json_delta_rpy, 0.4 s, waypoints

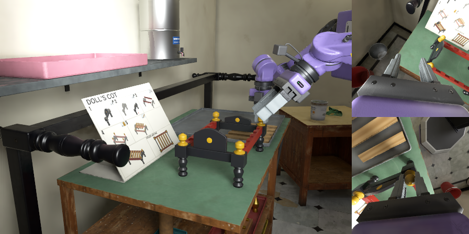R 396 -159 894, 0 0 -100, -75 67 0, 26. L 542 259 1027, 70 -10 -71, -14 -99 0, 50. Base. Camera 793 993 1204, -5 -97 -25, -100 5 -1

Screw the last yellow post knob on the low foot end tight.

{"right": {"position": {"x": -0.1, "y": 1.2, "z": 0.4}, "rotation": {"roll": 0.0, "pitch": 0.0, "yaw": -2.4}, "grip": 0.38}, "left": {"position": {"x": -0.1, "y": 0.3, "z": -0.1}, "rotation": {"roll": 0.2, "pitch": 0.0, "yaw": 0.0}}}
